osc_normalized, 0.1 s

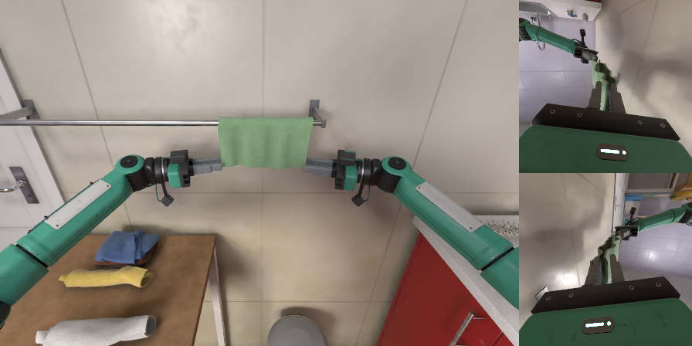R 757 -131 1157, 25 97 0, -95 25 -20, 18. L 757 113 1161, 22 -97 1, 97 22 11, 15. Base. Head 0 28. Camera 148 0 1462, 88 0 -47, 0 -100 0

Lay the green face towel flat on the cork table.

[-0.003, 0.008, 0.003, 0.000, 0.000, 0.000, 0.69, 0.002, -0.014, -0.004, 0.000, 0.000, 0.000, 0.73, 0.000, 0.000, 0.000, 0.000, 0.000]
